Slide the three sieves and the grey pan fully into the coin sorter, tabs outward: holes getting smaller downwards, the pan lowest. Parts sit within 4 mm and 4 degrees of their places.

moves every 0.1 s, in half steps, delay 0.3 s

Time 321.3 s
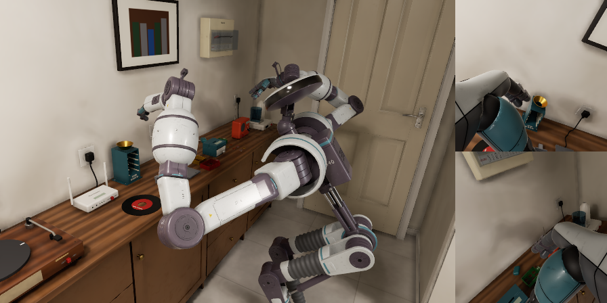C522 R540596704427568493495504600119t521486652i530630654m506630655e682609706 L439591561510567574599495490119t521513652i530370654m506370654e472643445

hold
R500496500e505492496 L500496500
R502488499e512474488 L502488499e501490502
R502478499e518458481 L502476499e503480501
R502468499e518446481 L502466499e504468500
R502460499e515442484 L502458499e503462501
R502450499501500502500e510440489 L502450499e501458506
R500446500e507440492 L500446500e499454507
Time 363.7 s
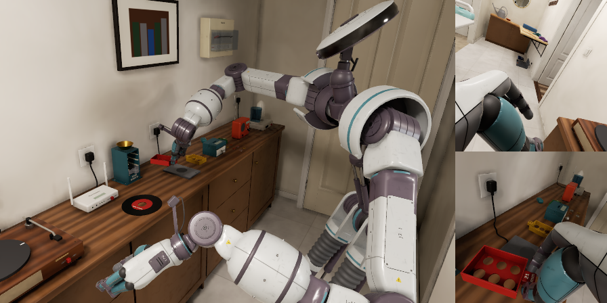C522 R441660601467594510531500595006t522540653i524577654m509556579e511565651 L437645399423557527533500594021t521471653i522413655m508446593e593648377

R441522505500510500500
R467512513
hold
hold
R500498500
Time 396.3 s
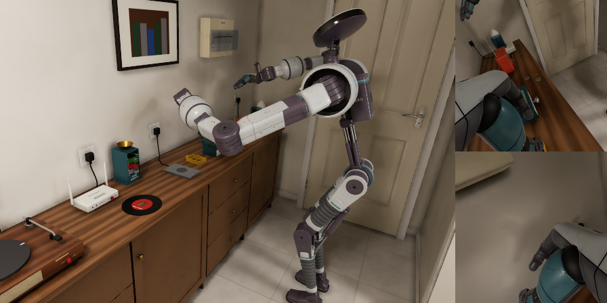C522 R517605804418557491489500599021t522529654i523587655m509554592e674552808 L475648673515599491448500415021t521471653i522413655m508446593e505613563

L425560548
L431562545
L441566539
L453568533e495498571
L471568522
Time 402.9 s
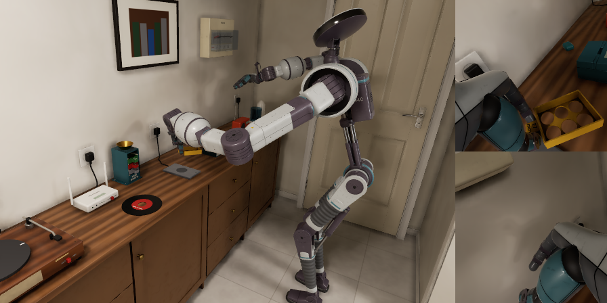C522 R518605804418557491489500599021t522529654i523587655m509554592e674552808 L441667657517598508543500410007t521462653i524426655m508444579e514615544

L493490457501462502500
L493490457500462500500
L492490455502462499500
L492490455502462499500
L494490459500464500500
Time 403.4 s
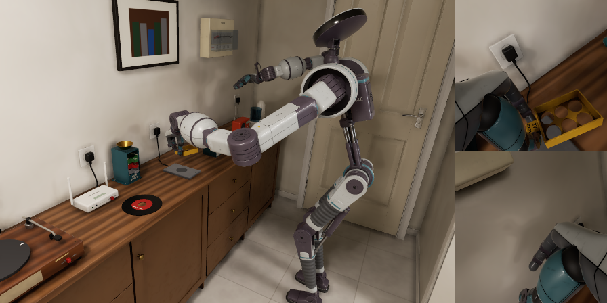C522 R518605804418557491489500599021t522529654i523587655m509554592e674552808 L439665646513598514572500431007t521462653i524426655m508444579e520610531

L497494475498476501500
L498498492
hold
L498500501
L498498496500498500500
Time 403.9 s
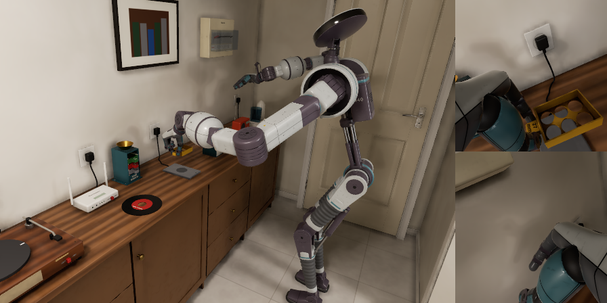C522 R518605804418557491489500599021t522529654i523587655m509554592e674552808 L437663637509598517588501453007t522462653i524426655m508444579e525606522

L498496481500484500500
L495492465502470499500
L493488457500464500500
L495488456500462500500e512482479
L493492457500460500500e510482480
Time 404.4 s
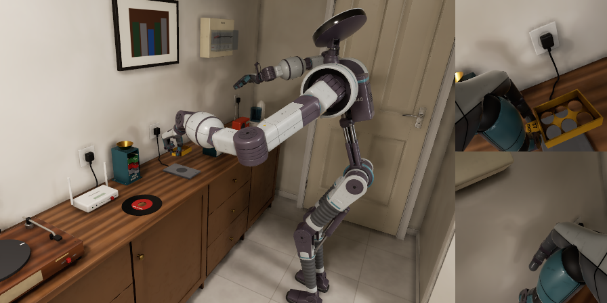C522 R518605804418557491489500599021t522529654i523587655m509554592e674552808 L437662634507598518592500460007t522462653i524426655m508444579e525605522

L491490458500460500500
L494492459500462500500
L493488457500462500500
L495490456500462500500
L494490459500460500500
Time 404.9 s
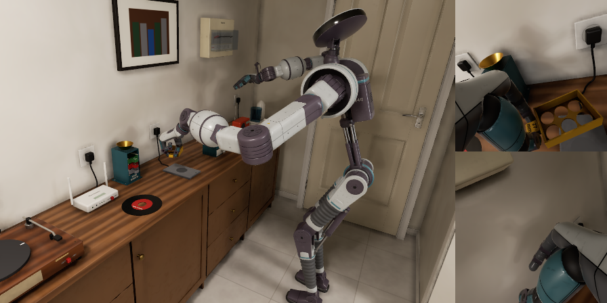C522 R518605804418557491489500599021t522529654i523587655m509554592e674552808 L434660623501598520600500494007t522462653i524426655m508444579e528602516

L494490459497460499500
L494490459497462499500
L493490457498462501500
L493492457500462500500
L493492457499460498500
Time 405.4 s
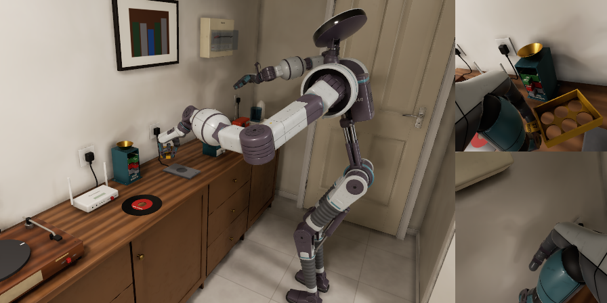C522 R518605804418557491489500599021t522529654i523587655m509554592e674552808 L432657612494598520596500529007t522462653i524426655m508444579e530600514

L494492459499460498500
L492490460497462499500
L492492460497462499500e490502511
L492492460500462500500
L492490460500460500500
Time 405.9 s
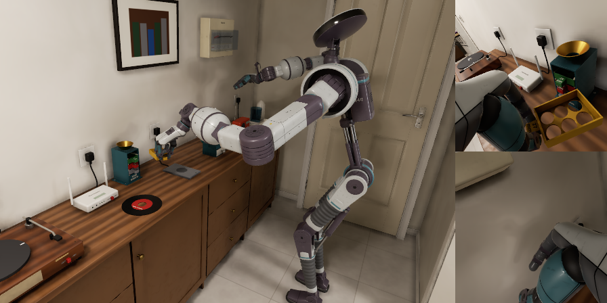C522 R518605804418557491489500599021t522529654i523587655m509554592e674552808 L430654600487598517580500560007t522462653i524426655m508444579e530601515

L483494468499462498500
L470500479499466498500
L456510501497478499500
L450514516497488499500
L468512517
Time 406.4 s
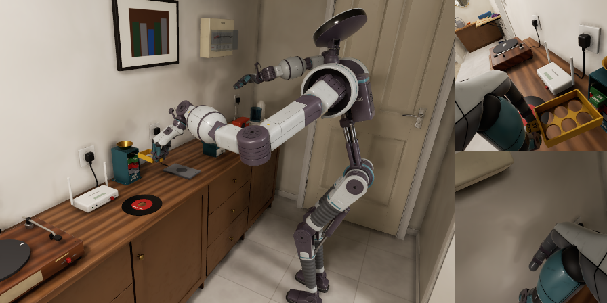C522 R518605804418557491489500599021t522529654i523587655m509554592e674552808 L427652591482598513555499583007t522462653i524426655m508444579e527603518

L488504508
hold
hold
hold
hold
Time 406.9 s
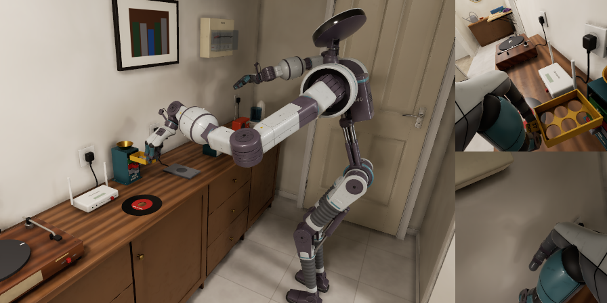C522 R517605804419557491489500599021t522529654i523587655m509554592e674552808 L419654592482598510548500588007t522462653i524426655m508444579e522609528

L494502511
L490504520
L488504521499500503500
L486502513
L486502509
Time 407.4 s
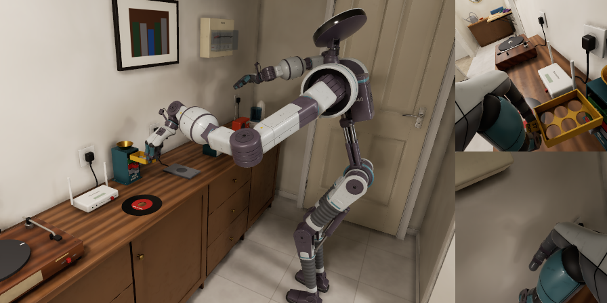C522 R518605804418557491489500599021t522529654i523587655m509554592e674552808 L418654594482598510548500588007t522462653i524426655m508444579e522609528

L485500507
L485500509
L486498509
L492500506
L498500501500500500500
